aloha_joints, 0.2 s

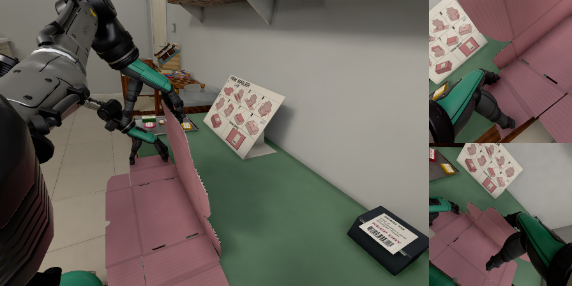R joints 75 25 -71 112 47 -94 66, 450 21 269, -6 -1 -100, 98 18 -6, 96, tips 15 -13 123, 21 106 124, 4 107 125, -13 107 122, -28 104 102. L joints 17 55 -41 104 37 -39 32, 466 221 16, 3 -14 -99, -98 21 -6, 96, tips 15 14 122, 21 -106 124, 4 -106 125, -13 -107 122, -28 -104 102. Torso joints 315. Base. Camera 375 -423 457, 43 76 -49, 89 -44 9
[0.297, 0.965, -0.719, 1.812, 0.649, -0.678, 0.567, 1.00, 0.015, 0.014, 0.122, 0.021, -0.106, 0.124, 0.004, -0.106, 0.125, -0.013, -0.107, 0.122, -0.028, -0.104, 0.102, 1.316, 0.438, -1.233, 1.951, 0.819, -1.639, 1.159, 1.00, 0.015, -0.013, 0.123, 0.021, 0.106, 0.124, 0.004, 0.107, 0.125, -0.013, 0.107, 0.122, -0.028, 0.104, 0.102, 0.315, 0.000, 0.000, 0.000]

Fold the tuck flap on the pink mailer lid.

[0.274, 0.944, -0.722, 1.779, 0.613, -0.638, 0.580, 0.94, 0.019, 0.009, 0.123, 0.021, -0.106, 0.124, 0.002, -0.106, 0.126, -0.013, -0.107, 0.122, -0.028, -0.104, 0.102, 1.282, 0.421, -1.245, 2.034, 0.866, -1.724, 1.241, 1.00, 0.015, -0.013, 0.122, 0.021, 0.106, 0.124, 0.004, 0.106, 0.125, -0.012, 0.106, 0.122, -0.028, 0.104, 0.102, 0.315, 0.000, 0.000, 0.000]
